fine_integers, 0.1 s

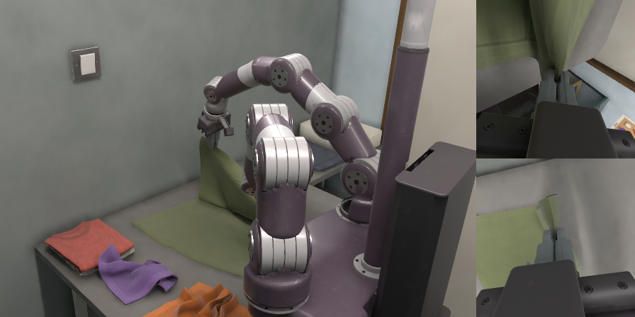R 630 -271 1014, 30 -24 -92, -19 -96 19, 6. L 255 -206 909, -23 -64 -74, -16 -72 67, 6. Base. Camera -349 848 1667, 55 -71 -43, -78 -62 2
62957,-27105,101396,28707,-2369,4808,613,25468,-20558,90862,23891,-3073,-2033,637,0,0,0

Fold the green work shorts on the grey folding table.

62996,-27094,101398,28713,-2357,4766,669,25452,-20541,90853,23874,-3084,-2043,728,2,3,0
